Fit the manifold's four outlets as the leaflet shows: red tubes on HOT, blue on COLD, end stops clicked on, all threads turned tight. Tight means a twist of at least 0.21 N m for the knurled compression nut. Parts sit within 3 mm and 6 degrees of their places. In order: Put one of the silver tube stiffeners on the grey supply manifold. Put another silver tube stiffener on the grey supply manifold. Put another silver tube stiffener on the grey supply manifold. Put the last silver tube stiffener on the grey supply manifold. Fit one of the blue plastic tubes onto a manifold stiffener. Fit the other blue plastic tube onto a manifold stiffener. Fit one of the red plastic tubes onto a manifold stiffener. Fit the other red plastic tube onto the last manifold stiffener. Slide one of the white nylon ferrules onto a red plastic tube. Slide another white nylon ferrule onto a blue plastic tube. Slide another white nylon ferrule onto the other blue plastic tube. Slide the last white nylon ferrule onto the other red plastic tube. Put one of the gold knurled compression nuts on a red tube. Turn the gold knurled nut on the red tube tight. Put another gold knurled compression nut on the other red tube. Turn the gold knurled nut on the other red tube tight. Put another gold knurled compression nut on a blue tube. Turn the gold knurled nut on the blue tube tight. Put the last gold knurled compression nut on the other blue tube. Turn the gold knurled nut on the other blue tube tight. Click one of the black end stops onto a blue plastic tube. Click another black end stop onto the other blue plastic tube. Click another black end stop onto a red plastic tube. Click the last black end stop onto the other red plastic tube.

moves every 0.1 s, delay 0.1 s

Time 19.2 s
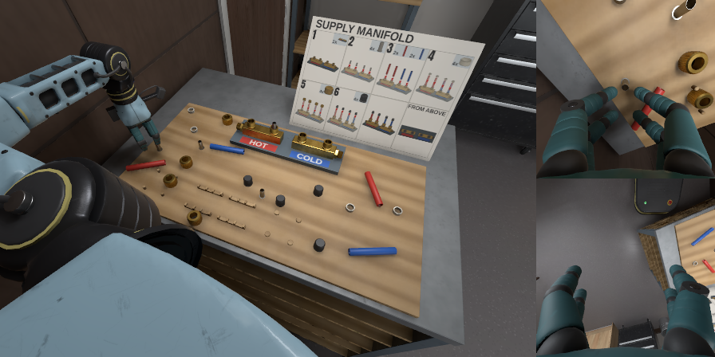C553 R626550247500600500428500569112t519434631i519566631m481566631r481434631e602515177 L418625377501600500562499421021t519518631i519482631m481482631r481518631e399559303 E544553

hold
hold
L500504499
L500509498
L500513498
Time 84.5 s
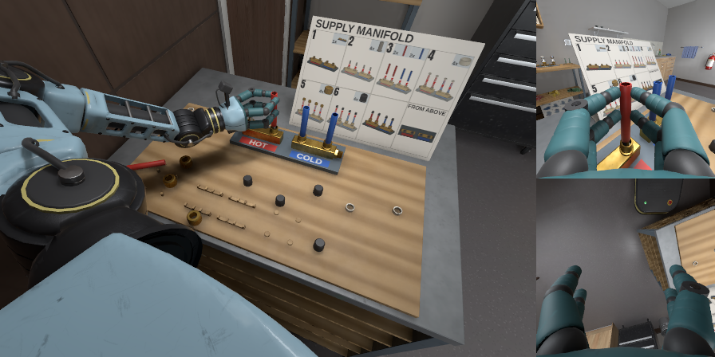C553 R626550247500600500428500569112t519434631i519566631m481566631r481434631e602515177 L502603385591501542542500409010t519513630i519487630m481487631r481513631e410553321 E544553

L500509499
L500508499500500501500
L500506499
Lt500491496r500481490
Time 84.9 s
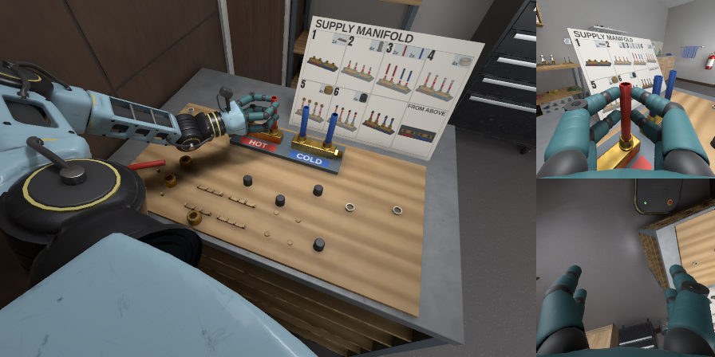C553 R626550247500600500428500569112t519434631i519566631m481566631r481434631e602515177 L502606385591501542542500409010t519513630i519487630m481487631r481513631e411554323 E544553

L499502499
hold
L499500499
hold
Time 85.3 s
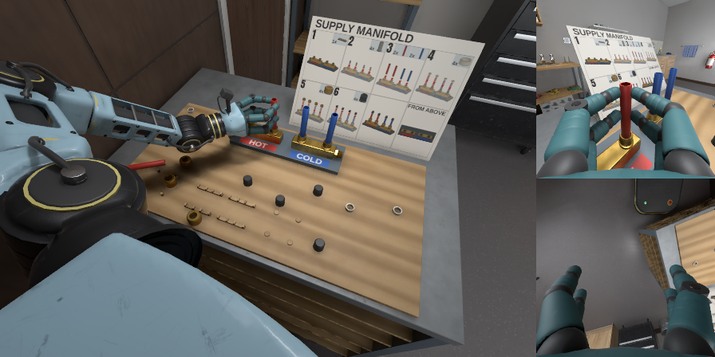C553 R626550247500600500428500569112t519434631i519566631m481566631r481434631e602515177 L502607385591501542542500409010t519513630i519487630m481487631r481514630e412554323 E544553

hold
Lt500495498i500509496m500509496r500490496
Lt499500500i500499500m500500501r500500501
Lt500502500i500498500m500498500r500502500
L499498499t500504500i500496500m500496500r500504500
L497488498
L493474496
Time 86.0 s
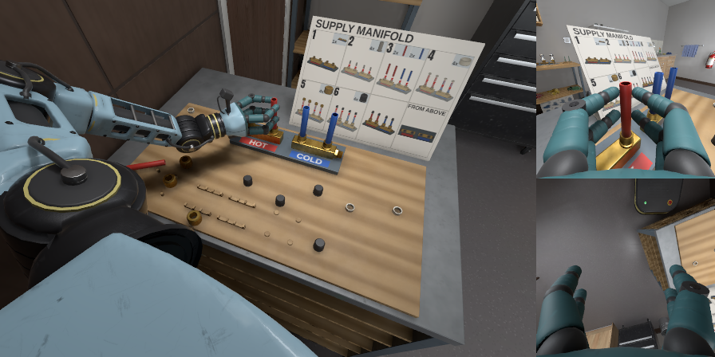C553 R626550247500600500428500569112t519434631i519566631m481566631r481434631e602515177 L502607385591502542542500409016t518516630i519484630m481484631r481517631e412554323 E544553

L489458494t500502500i500498500m500497500r500502500
L486447492t500502501m500497500
L484448491i500498501r500502500
L483457492499499499500
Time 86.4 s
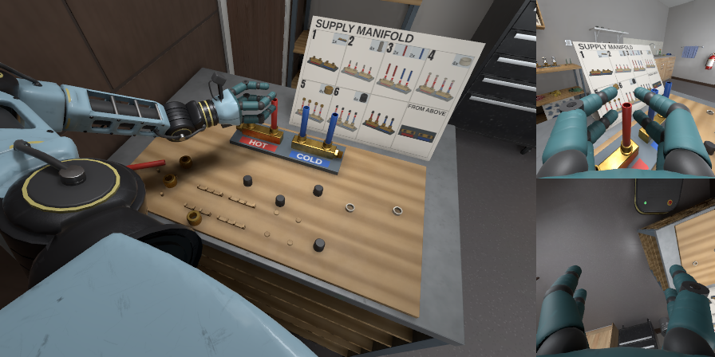C553 R626550247500600500428500569112t519434631i519566631m481566631r481434631e602515177 L498592383591502542542500409022t518519631i519481631m481481631r481519631e404549314 E544553

L478474491496496500500t500501500
L472489491492493500500e484489470
L468501490487490500500
L468506490482488500500
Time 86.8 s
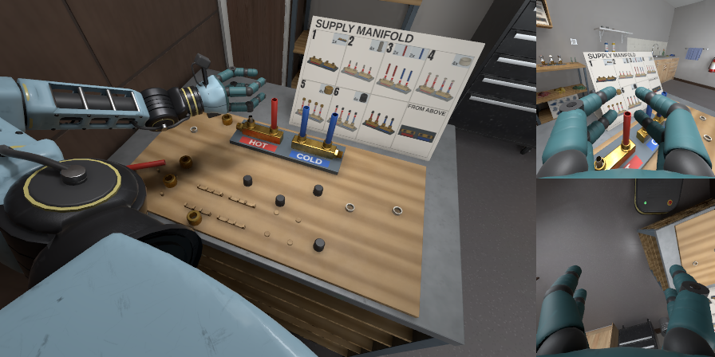C553 R626550247500600500428500569112t519434631i519566631m481566631r481434631e602515177 L492586381588505547547496412024t518520631i519480631m481480631r481520631e400545307 E544553

L471509490479487499500
L474509491478487499500
L476509492477487498500
L477509492477486498500
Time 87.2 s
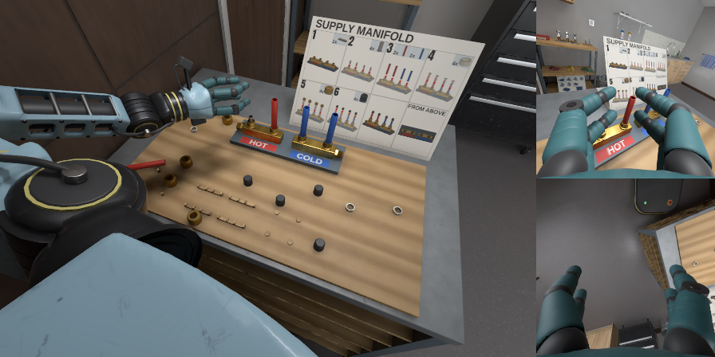C553 R626550247500600500428500569112t519434631i519566631m481566631r481434631e602515177 L482590379580517557560474424024t518520631i519480631m481480631r481520631e396540296 E544553

L477509492477486498500
L477509492478485498500
L477509492478485497500
L477509493478485497500
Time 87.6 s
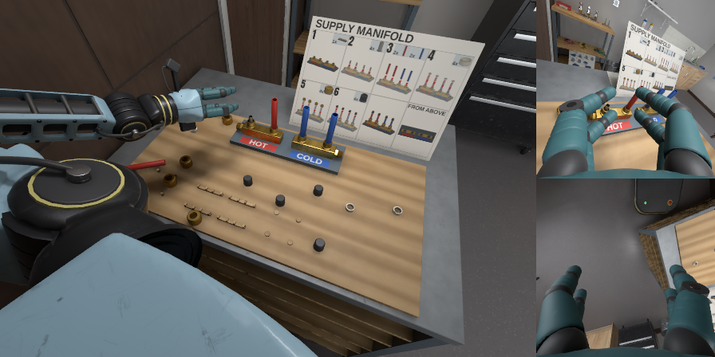C553 R626550247500600500428500569112t519434631i519566631m481566631r481434631e602515177 L475593377572528563569458441024t518520631i519480631m481480631r481520631e395537291 E544553

L477509493478485497500
L477510493479484497500
L477510492479483497500
L477510492480483497500
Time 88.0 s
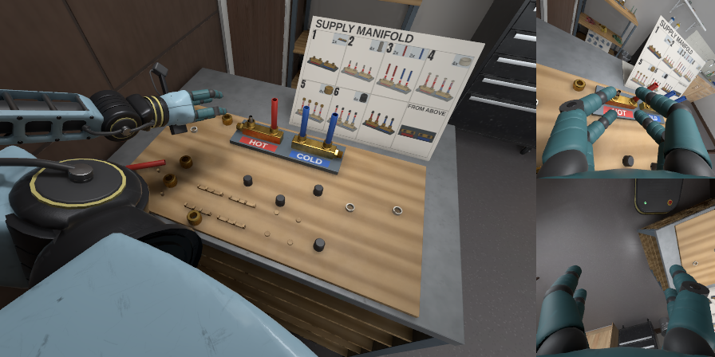C553 R626550247500600500428500569112t519434631i519566631m481566631r481434631e602515177 L466596375561543567576443468024t518520631i519480631m481480631r481520631e394535284 E544553

L477510492480483497500
L477510493480483496500
L477511494480482497500
L477511494480482497500
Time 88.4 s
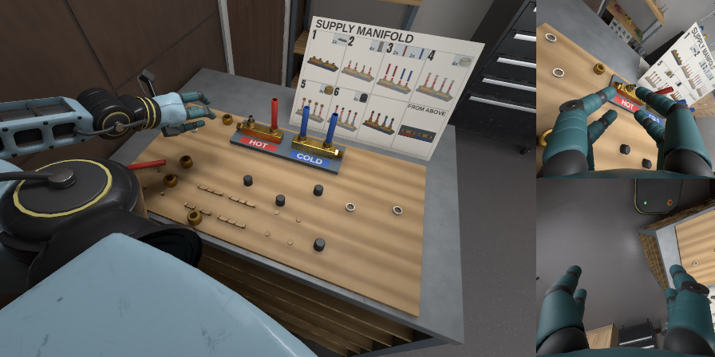C553 R626550247500600500428500569112t519434631i519566631m481566631r481434631e602515177 L459600373550556566576436496024t518520631i519480631m481480631r481520631e393542277 E544553

L477511494480481497500
L477511494481481497500
L476510494481481497500
L476510494481481497500
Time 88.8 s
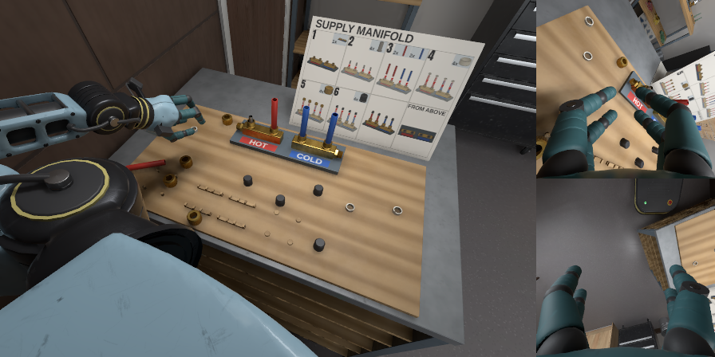C553 R626550247500600500428500569112t519434631i519566631m481566631r481434631e602515177 L453604371540567563573435522024t518520631i519480631m481480631r481520631e392543275 E544553

L476511494482480497500
L477511494482480497500
L478511494482480498500
L478511494482480498500
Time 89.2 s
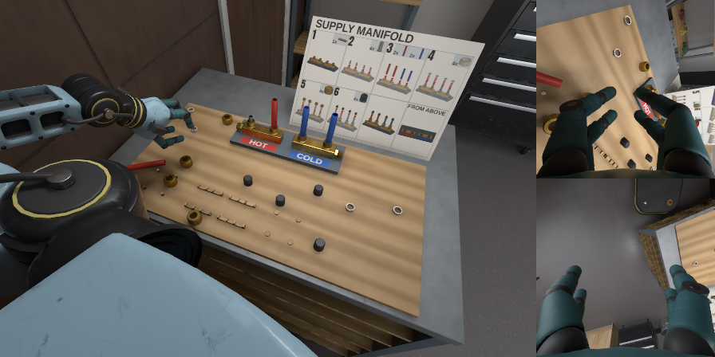C553 R626550247500600500428500569112t519434631i519566631m481566631r481434631e602515177 L444608369529579555561441553024t518520631i519480631m481480631r481520631e393541276 E544553

L478511495482480498500
L478511495483479498500
L477511495483479498500
L478511495483479499500
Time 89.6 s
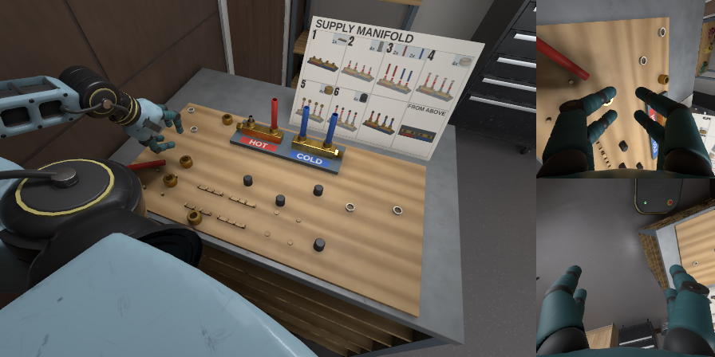C553 R626550247500600500428500569112t519434631i519566631m481566631r481434631e602515177 L438612368521587545547450573024t518520631i519480631m481480631r481520631e393539278 E544553

L478511495483479499500
L478511495484479499500e502501515
L479511495484478499500
L479511495484478500500
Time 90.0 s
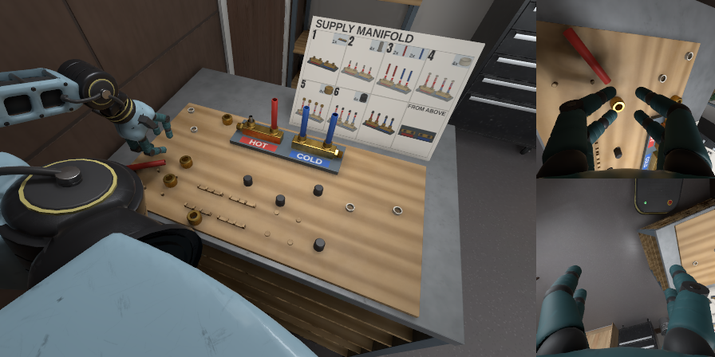C553 R626550247500600500428500569112t519434631i519566631m481566631r481434631e602515177 L430616366513594531525467591024t518520631i519480631m481480631r481520631e394539283 E544553

L479511495484478500500
L479511496484479501500
L478511496485479501500
L476512495485479502500
